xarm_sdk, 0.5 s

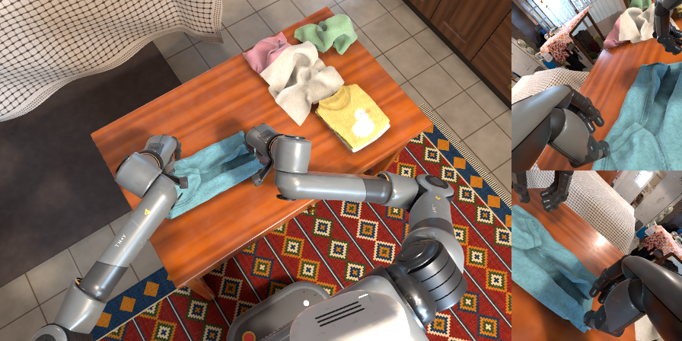R 516 -138 837, 1 -1 -100, 100 7 1, 21, tips 17 28 124, 25 66 125, 6 66 125, -14 66 121. L 600 64 852, 1 0 -100, -81 58 -1, 22, tips 17 -28 123, 25 -66 124, 6 -66 125, -14 -66 121. Base. Camera 143 74 1834, 32 -17 -93, -50 -87 -1
right.set_servo_cartesian([515.7, -137.9, 836.9, 179.6, 0.5, 93.8])
right.set_gripper_position(190)
right.move_thumb(17.0, 28.1, 123.9)
right.move_index(25.2, 66.0, 124.9)
right.move_middle(5.6, 66.0, 124.8)
right.move_ring(-14.3, 66.2, 121.1)
left.set_servo_cartesian([600.3, 64.3, 852.2, -179.6, 0.1, -125.5])
left.set_gripper_position(192)
left.move_thumb(16.7, -27.7, 123.4)
left.move_index(25.2, -65.8, 124.4)
left.move_middle(5.6, -66.0, 124.5)
left.move_ring(-14.3, -66.0, 121.1)
base.move(0.0, 0.0, 0.0)

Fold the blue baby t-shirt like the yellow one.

right.set_servo_cartesian([507.3, -137.8, 854.9, 179.5, 0.5, 105.1])
right.set_gripper_position(197)
right.move_thumb(17.1, 27.9, 123.9)
right.move_index(25.1, 66.4, 124.9)
right.move_middle(5.6, 66.3, 124.8)
right.move_ring(-14.3, 67.4, 121.1)
left.set_servo_cartesian([604.1, 88.1, 864.7, -179.5, 0.1, -135.3])
left.set_gripper_position(206)
left.move_thumb(16.8, -27.3, 123.3)
left.move_index(25.2, -66.8, 124.4)
left.move_middle(5.6, -67.0, 124.5)
left.move_ring(-14.1, -66.1, 121.1)
